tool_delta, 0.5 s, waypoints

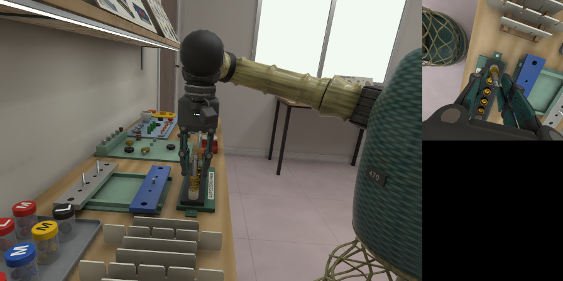R -18 220 515, 0 100 0, -100 0 1, 30. Base. Camera 315, 2 30 95, 100 -7 0

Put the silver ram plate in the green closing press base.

R464557493492503498530
